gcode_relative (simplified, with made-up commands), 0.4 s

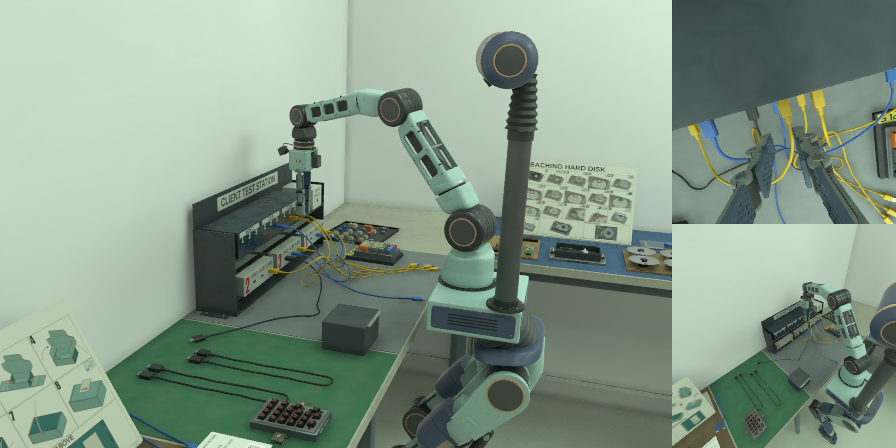R 566 -195 1025, 1 -1 -100, 0 -100 1, 25. Base. Camera -173 1665 1536, 31 -91 -27, -95 -33 2

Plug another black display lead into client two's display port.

G91 G1 X-54.3 Y72.9 Z-6.4 A-0.1 B-7.7 C0.4 S29.8
